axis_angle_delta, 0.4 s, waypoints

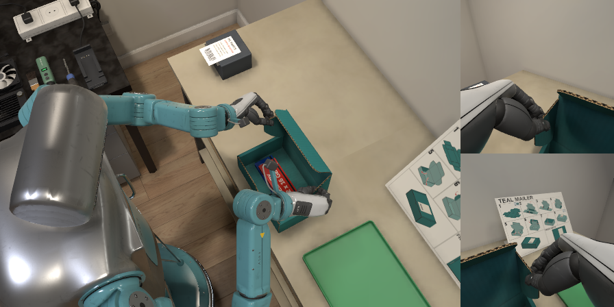R 558 -126 182, 53 42 -74, 63 -78 1, 0, tips 17 38 124, 20 52 125, 6 50 124. L 554 110 182, 55 -39 -74, -59 -81 -1, 0, tips 19 -39 124, 21 -53 126, 6 -50 124. Base. Camera 232 -436 1209, 16 43 -89, 89 -44 -6

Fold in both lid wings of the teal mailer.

right position: -0.8 0.9 -0.2; rotation: 0.03 0.09 1.00 9.0; gripper: 0.3; thumb: 0.2 -0.3 0.0; index: 0.1 0.3 -0.1; middle: 0.2 0.4 0.0
left position: -1.0 -1.0 -0.2; rotation: -0.04 0.11 -0.99 9.0; gripper: 0.2; thumb: 0.0 0.3 0.0; index: 0.0 -0.2 -0.1; middle: 0.2 -0.4 0.0
base: 0.0 0.0 0.0
